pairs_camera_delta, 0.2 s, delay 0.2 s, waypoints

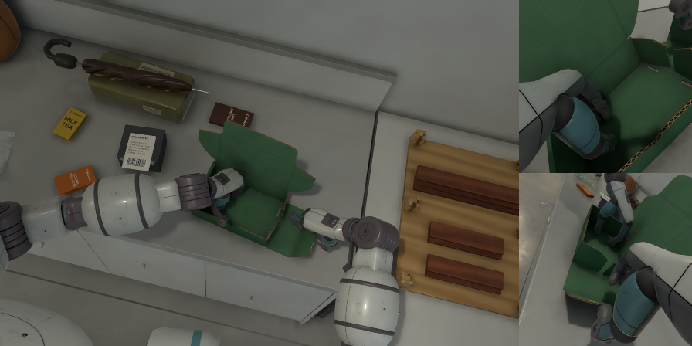R 140 173 1364, -17 36 92, -78 -62 10, 25, tips 26 28 129, 24 93 135, 8 55 93. L -95 75 1418, -9 43 90, -62 68 -39, 30, tips 21 -33 153, 30 -83 154, 5 -84 154. Base. Camera 1342, 9 -42 -90

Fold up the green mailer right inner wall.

R: position x=+1 y=-6 z=-9 rotation rx=-0.1 ry=+0.0 rz=+0.4 grip=+1 thumb thumb_x=+0 thumb_y=-1 thumb_z=+4 index index_x=+0 index_y=+0 index_z=+0 middle middle_x=+0 middle_y=+0 middle_z=+0 | L: position x=-4 y=+5 z=+14 rotation rx=-0.1 ry=+0.0 rz=+0.4 grip=+2 thumb thumb_x=+10 thumb_y=-1 thumb_z=+1 index index_x=+0 index_y=-5 index_z=+1 middle middle_x=+1 middle_y=+0 middle_z=+0 | base forward=+0 left=+0 turn_left=+0.0
